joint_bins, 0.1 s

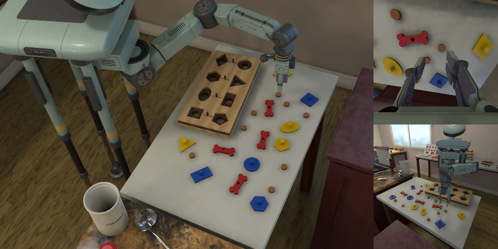R joints -51 106 84 82 -106 -98 -31, 784 78 94, -1 0 -100, 4 100 0, 43. Torso joints 619. Base. Camera 850 -1255 1501, -22 59 -78, 97 22 -10

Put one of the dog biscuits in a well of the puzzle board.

135 125 131 121 131 130 128 91 128 128 128 128
